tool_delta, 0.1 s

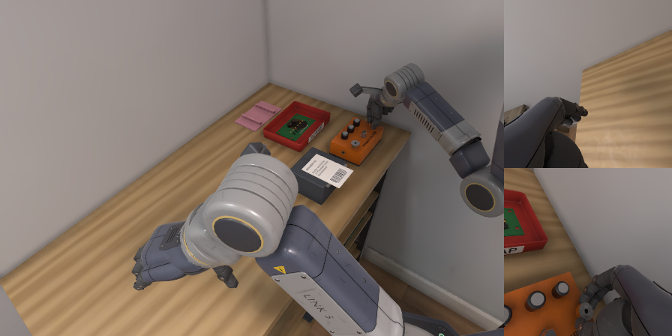R 323 624 782, 0 100 0, 11 0 99, 17, tips 15 33 124, 24 64 125, 7 64 125, -10 40 59, -21 40 54. L -123 420 212, 0 100 0, 96 0 -27, 96, tips 15 12 123, 21 -106 124, 4 -106 125, -13 -107 122, -28 -104 102. Base. Camera 697, -6 71 70, 100 9 0

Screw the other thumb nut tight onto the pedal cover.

R500501500500500552485t501512496i499492498m500494497r500501498l500501498 L500500500 B500500500
